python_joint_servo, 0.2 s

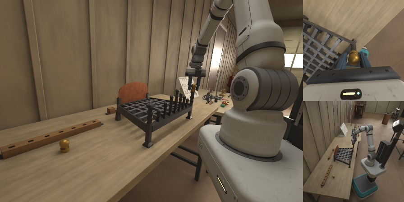R joints 85 22 109 0 49 -7, 103 -488 197, 0 0 -100, -98 -21 0, 40. Torso joints 511. Base. Camera 339 382 329, 2 -97 -26, -100 -4 7
arm.servo_j([1.482, 0.391, 1.901, -0.001, 0.850, -0.119])
arm.gripper.move(0.040)
torso.move(0.511)
base.move(0.000, 0.000, 0.000)

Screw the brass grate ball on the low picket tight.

arm.servo_j([1.482, 0.390, 1.900, -0.001, 0.851, -0.659])
